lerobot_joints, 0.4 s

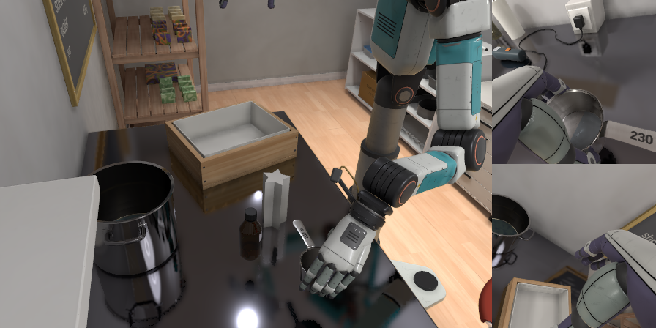R joints 115 18 -90 111 -103 90 -88, 447 58 510, 0 0 -100, 100 0 0, 93, tips 15 -10 122, 21 103 119, 4 105 123, -13 105 119, -28 101 98. L joints -11 17 41 105 23 -66 26, 356 537 120, 25 -19 -95, -60 -80 0, 72, tips 15 -4 123, 23 -96 121, 4 -86 123, -12 -82 119, -27 -83 106. Torso joints 658. Camera 546 1017 718, -8 -82 -57, -100 10 0
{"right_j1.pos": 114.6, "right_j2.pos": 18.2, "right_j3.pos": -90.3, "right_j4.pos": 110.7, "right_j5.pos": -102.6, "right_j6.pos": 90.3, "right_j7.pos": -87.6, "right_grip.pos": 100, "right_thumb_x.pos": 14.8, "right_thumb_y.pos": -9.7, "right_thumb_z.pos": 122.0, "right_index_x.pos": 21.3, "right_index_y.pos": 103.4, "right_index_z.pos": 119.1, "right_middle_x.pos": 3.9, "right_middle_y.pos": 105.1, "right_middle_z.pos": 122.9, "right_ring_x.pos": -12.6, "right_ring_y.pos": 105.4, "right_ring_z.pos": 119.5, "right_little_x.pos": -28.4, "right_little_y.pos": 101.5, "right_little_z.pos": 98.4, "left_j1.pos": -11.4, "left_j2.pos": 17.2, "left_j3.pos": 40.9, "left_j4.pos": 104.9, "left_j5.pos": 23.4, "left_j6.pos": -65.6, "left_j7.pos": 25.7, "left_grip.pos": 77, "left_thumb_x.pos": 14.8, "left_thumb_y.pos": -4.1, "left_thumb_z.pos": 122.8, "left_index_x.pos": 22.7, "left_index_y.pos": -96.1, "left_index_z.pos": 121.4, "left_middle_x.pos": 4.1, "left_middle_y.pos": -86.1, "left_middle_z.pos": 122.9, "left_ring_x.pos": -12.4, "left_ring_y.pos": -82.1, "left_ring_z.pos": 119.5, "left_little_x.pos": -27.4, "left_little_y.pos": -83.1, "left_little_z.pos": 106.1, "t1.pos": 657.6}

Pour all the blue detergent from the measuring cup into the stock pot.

{"right_j1.pos": 114.6, "right_j2.pos": 18.3, "right_j3.pos": -90.3, "right_j4.pos": 110.7, "right_j5.pos": -102.6, "right_j6.pos": 90.3, "right_j7.pos": -87.6, "right_grip.pos": 100, "right_thumb_x.pos": 14.8, "right_thumb_y.pos": -9.7, "right_thumb_z.pos": 122.0, "right_index_x.pos": 21.3, "right_index_y.pos": 103.4, "right_index_z.pos": 119.1, "right_middle_x.pos": 3.9, "right_middle_y.pos": 105.1, "right_middle_z.pos": 122.9, "right_ring_x.pos": -12.6, "right_ring_y.pos": 105.3, "right_ring_z.pos": 119.5, "right_little_x.pos": -28.4, "right_little_y.pos": 101.5, "right_little_z.pos": 98.4, "left_j1.pos": -15.0, "left_j2.pos": 15.2, "left_j3.pos": 42.8, "left_j4.pos": 95.3, "left_j5.pos": 26.7, "left_j6.pos": -53.5, "left_j7.pos": 20.5, "left_grip.pos": 61, "left_thumb_x.pos": 17.1, "left_thumb_y.pos": -41.5, "left_thumb_z.pos": 115.1, "left_index_x.pos": 20.8, "left_index_y.pos": -70.1, "left_index_z.pos": 123.7, "left_middle_x.pos": 4.6, "left_middle_y.pos": -76.4, "left_middle_z.pos": 121.8, "left_ring_x.pos": -12.3, "left_ring_y.pos": -82.1, "left_ring_z.pos": 119.5, "left_little_x.pos": -27.5, "left_little_y.pos": -83.7, "left_little_z.pos": 106.0, "t1.pos": 657.6}
